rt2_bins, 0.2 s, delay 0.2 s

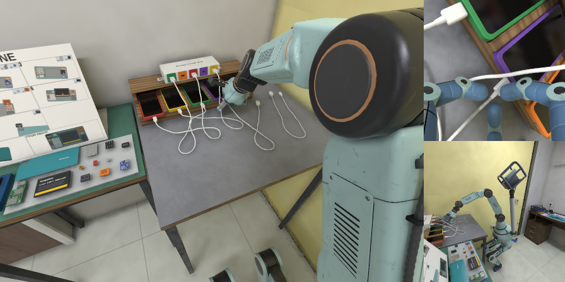R 637 -104 41, 60 2 -80, 40 -87 28, 17, tips 0 -17 133, 14 8 133, -14 8 132. Base. Head -22 47. Camera 96 180 466, 63 -26 -73, -38 -92 0

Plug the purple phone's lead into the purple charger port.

0 122 112 141 131 138 112 225 128 128 128 128 128 128 128 128 128 128 128 128 128 128
